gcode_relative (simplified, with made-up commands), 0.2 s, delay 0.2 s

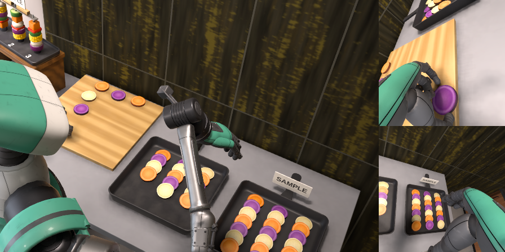R 436 -155 396, 0 0 -100, 100 0 0, 96, tips 15 -12 123, 21 106 124, 4 106 125, -13 107 122, -28 104 102. L 253 432 24, 0 0 -100, -83 56 0, 39, tips 15 -9 115, 15 -83 115, 6 -43 74, -10 -40 66, -22 -39 59. Base. Camera -120 -788 1278, 44 58 -68, 85 -52 10

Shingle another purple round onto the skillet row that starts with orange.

T2 G91 G1 X0.4 Y0.2 Z-3.2 A0.0 B0.0 C0.0 S17.3
T2 M100 (thumb) 0.1 0.1 0.4
T2 M100 (index) 0.7 2.8 -1.5
T2 M100 (middle) 0.0 -0.1 -2.5
T2 M100 (ring) 0.1 0.8 -2.2
T2 M100 (little) 0.7 -0.1 -3.0
